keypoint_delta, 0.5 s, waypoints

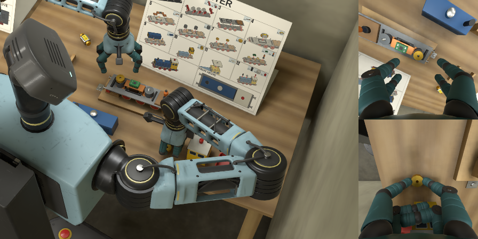R 67 1441 824, 0 100 0, 35 0 94, 18, tips 19 -19 131, 19 15 133, -19 -19 81, -19 12 105. L -92 1332 1030, 0 100 0, -100 0 -6, 72, tips 19 45 132, 19 -44 131, -19 -44 131, -19 44 131. Base. Camera 1459, 5 84 54, 100 -6 0

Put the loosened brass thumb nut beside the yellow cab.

R500500500491500475509500525t500483499i500511500m500498504r500509487 L500500500504501500495501499i500500500m500500500r500500500 B500500500
